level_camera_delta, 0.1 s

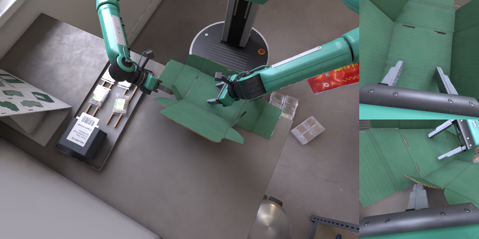R -92 762 372, 73 67 -11, 50 -64 -58, 0. L 88 790 369, -48 83 28, 50 0 87, 70. Base. Camera 1588, -7 95 31, 100 7 0

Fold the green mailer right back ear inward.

R528483504500500500501 L502509501500501499501 B500500500
